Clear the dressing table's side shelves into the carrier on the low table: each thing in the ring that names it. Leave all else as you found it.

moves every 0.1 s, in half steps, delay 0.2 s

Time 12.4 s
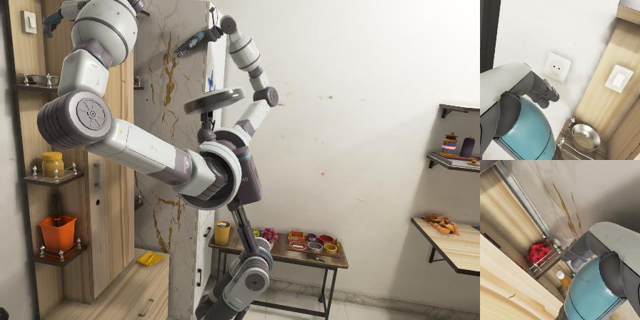C515 R426474665440558445445520581119t521486652i530630654m506630655e539529702 L361482525455562565587511549119t521514652i530370654m506370654e411534423

hold
B496501499
B486505498
B471510495
B457516493
B446519491
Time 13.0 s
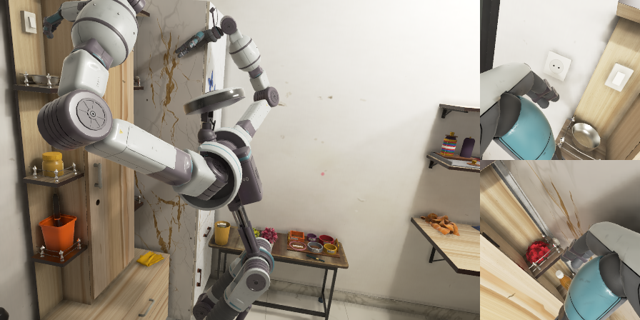C515 R431475664440558445446521581119t521486652i530630654m506630655e544529700 L364483524457562565587510548119t521514652i530370654m506370654e415534422

B440522490
B440522490
B444520490
B452517492
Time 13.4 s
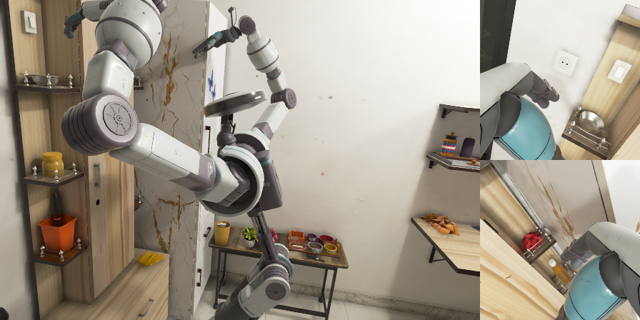C515 R458473653438558447448520583119t521486652i530630654m506630655e570528688 L387481515457561566588511546119t521514652i530370654m506370654e432534413

B464513494
B478508496
B490502498
B489496498
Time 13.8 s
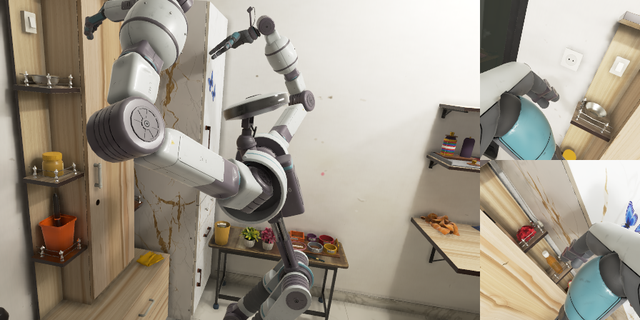C515 R474474646437558448449520584119t521486652i530630654m506630655e587529679 L401481509459561567589511545119t521514652i530370654m506370654e445534406

B478490497
B463485494
B450481492
B441479491
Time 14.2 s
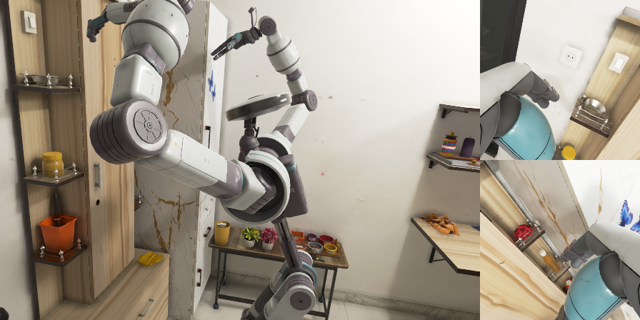C515 R477475650437559449450521584119t521486652i530630654m506630655e596528680 L403483513460562567589510544119t521514652i530370654m506370654e452534409

B438478490
B440478491
B447480491
B457484493
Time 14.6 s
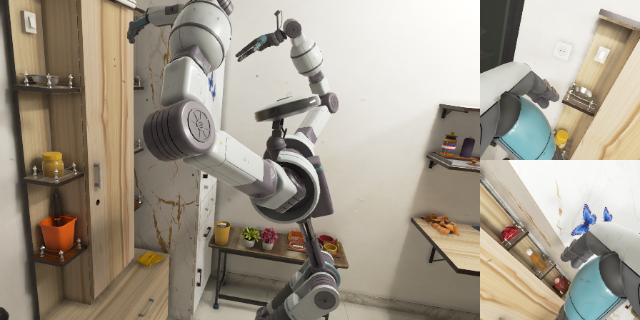C515 R513473655435557450452520586119t521486652i530630654m506630655e625528683 L435481521461561569590512541119t521514652i530370654m506370654e473534416

B470489495
B485494498
hold
hold
